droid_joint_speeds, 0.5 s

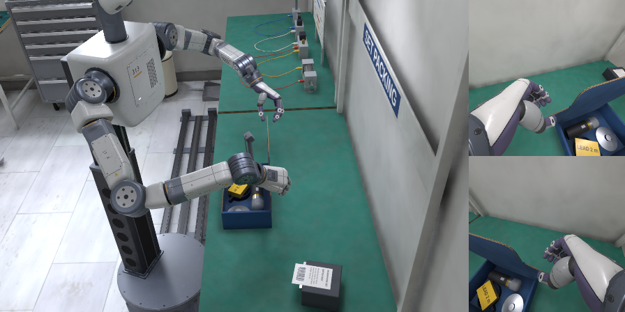R joints 48 33 -45 84 77 -65 21, 604 -91 1072, -31 50 -81, 92 39 -11, 28, tips 15 25 124, 21 69 125, 4 69 125, -12 69 122, -27 71 109. L joints 2 63 -16 128 44 -55 79, 474 243 1067, 11 -58 -81, -94 -34 11, 28, tips 15 -25 124, 21 -68 125, 4 -68 125, -12 -69 122, -27 -71 109. Torso joints 861. Base. Camera 994 -1134 2064, -35 70 -62, 92 39 -7

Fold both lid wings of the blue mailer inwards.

[-0.02, -0.03, -0.02, -0.02, -0.02, 0.02, -0.01, 0.72, 0.000, 0.000, 0.000, 0.000, -0.002, 0.000, 0.000, 0.000, 0.000, 0.000, -0.004, 0.000, 0.000, 0.000, 0.000, 0.02, -0.04, -0.03, -0.02, -0.03, -0.01, -0.01, 0.71, 0.000, 0.000, 0.000, 0.000, 0.002, 0.000, 0.000, 0.002, 0.000, 0.000, 0.003, 0.000, 0.000, 0.000, 0.000, 0.000, 0.000, 0.000, 0.000]
